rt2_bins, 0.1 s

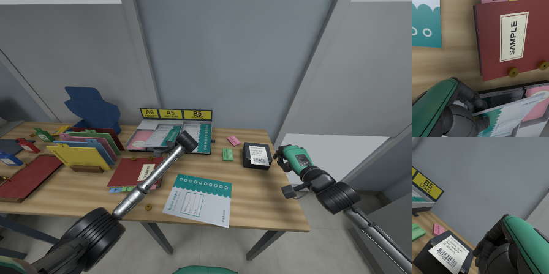R 475 -250 995, 62 10 -78, 77 13 63, 0, tips 21 44 80, 17 47 124, 6 44 75, -10 40 66, -22 39 60. L 579 213 947, 77 61 -17, 16 6 98, 0, tips 16 -38 124, 24 -51 125, 6 -53 125, -10 -43 56, -22 -42 51. Base. Head 3 38. Camera 104 4 1405, 76 4 -65, 5 -100 0

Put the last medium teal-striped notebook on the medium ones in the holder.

0 128 128 128 128 128 128 255 128 128 128 128 128 128 128 128 128 128 128 128 128 128 128 129 128 124 125 132 122 255 128 128 128 128 128 128 128 128 128 128 128 128 128 128 128 128 128 128 128 128
